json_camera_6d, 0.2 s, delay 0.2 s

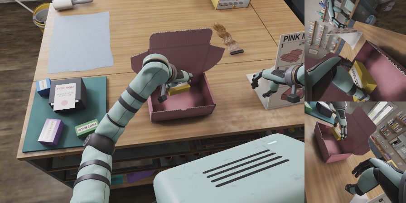R 365 -39 707, -1 53 85, -54 -72 45, 30, tips 13 18 104, 18 61 105, 4 60 105. L 93 -62 783, -7 26 96, -95 29 -14, 78, tips 13 4 105, 18 -89 104, 3 -85 106. Base. Camera 1606, 1 -54 -84
{"right": {"position": [0.365, -0.039, 0.707], "rotation": [-0.844, 0.449, -0.294, -0.537, -0.716, 0.446], "gripper": 0.030, "thumb": [0.013, 0.018, 0.104], "index": [0.018, 0.061, 0.105], "middle": [0.004, 0.060, 0.105]}, "left": {"position": [0.093, -0.062, 0.783], "rotation": [0.318, 0.921, -0.226, -0.946, 0.291, -0.144], "gripper": 0.078, "thumb": [0.013, 0.004, 0.105], "index": [0.018, -0.089, 0.104], "middle": [0.003, -0.085, 0.106]}, "base": [0.000, 0.000, 0.000]}

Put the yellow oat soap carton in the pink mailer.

{"right": {"position": [0.365, -0.039, 0.707], "rotation": [-0.844, 0.449, -0.295, -0.537, -0.716, 0.446], "gripper": 0.030, "thumb": [0.013, 0.018, 0.104], "index": [0.018, 0.061, 0.105], "middle": [0.004, 0.060, 0.105]}, "left": {"position": [0.139, -0.078, 0.811], "rotation": [0.152, 0.957, -0.247, -0.988, 0.145, -0.047], "gripper": 0.063, "thumb": [0.013, -0.011, 0.106], "index": [0.018, -0.080, 0.107], "middle": [0.003, -0.080, 0.106]}, "base": [0.000, 0.000, 0.000]}
